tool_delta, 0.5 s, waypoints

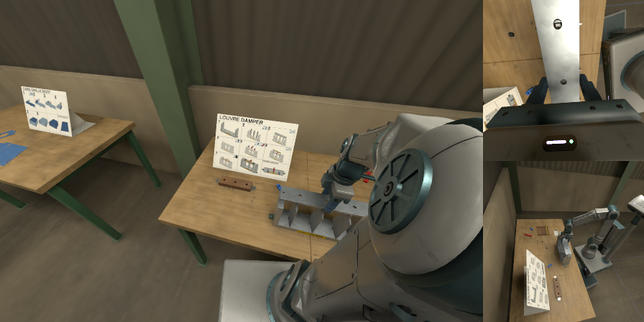R 292 479 302, 0 100 -1, -25 -1 -97, 58. Base. Camera 680, 0 69 72, 100 0 0

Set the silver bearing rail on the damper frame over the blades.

R500499513500499501490 B500500500
